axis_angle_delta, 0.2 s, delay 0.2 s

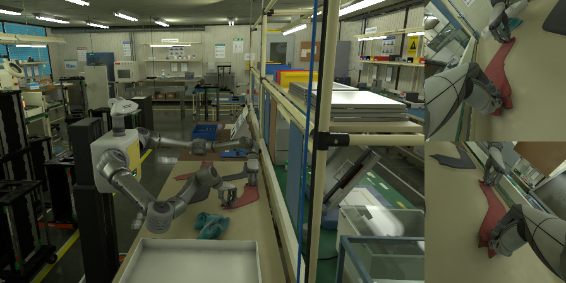R 624 -106 818, 9 6 -99, 81 58 10, 0, tips 17 38 133, 23 52 134, 5 50 134, -11 51 132. L 754 141 818, 1 -10 -99, -4 99 -10, 0, tips 16 -36 133, 23 -49 134, 6 -49 133, -11 -51 132. Base. Camera 629 -1587 1560, -5 96 -27, 100 5 -1

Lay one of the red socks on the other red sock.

right position: -1.3 0.1 5.6; rotation: 0.59 -0.81 0.00 5.3; thumb: 0.3 3.0 -1.3; index: -0.4 -1.8 -0.8; middle: 0.0 -0.9 -0.4; ring: 0.0 0.1 0.0
left position: -1.5 -0.2 5.5; rotation: -1.00 0.00 0.00 5.1; thumb: 0.3 -3.2 -1.3; index: -0.4 1.6 -0.8; middle: 0.0 0.7 -0.3; ring: 0.0 -0.1 0.0
base: 0.0 0.0 0.0
